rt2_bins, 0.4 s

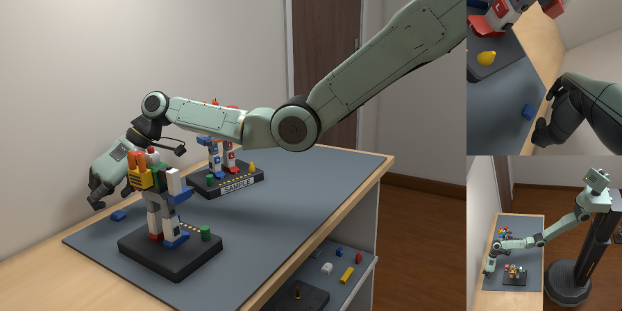R 789 283 57, 45 4 -89, -6 100 1, 30, tips 22 22 129, 22 90 131, 8 53 89, -13 48 79. Base. Camera 7 724 476, 60 -71 -36, -78 -62 -8

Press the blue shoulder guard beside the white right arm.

0 132 125 112 128 127 128 187 128 128 128 128 128 128 128 128 128 128 128 128 128 128 128
